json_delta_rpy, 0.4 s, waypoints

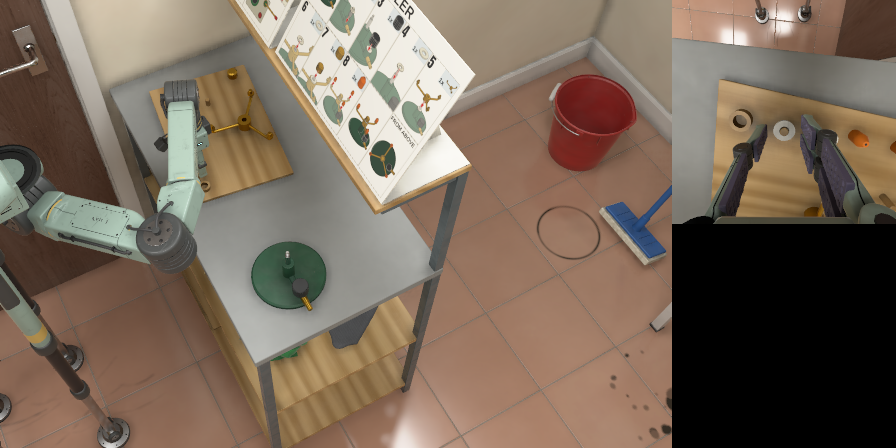R 613 -15 37, 0 0 -100, 4 100 0, 42. Base. Camera 175 -1109 1601, 33 41 -85, 80 -60 2

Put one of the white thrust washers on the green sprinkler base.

{"arm": {"position": {"x": -0.5, "y": 0.3, "z": -2.6}, "rotation": {"roll": 0.0, "pitch": -0.1, "yaw": 0.0}, "grip": 0.18}, "base": {"forward": 0.0, "left": -0.1, "turn_left": 0.0}}
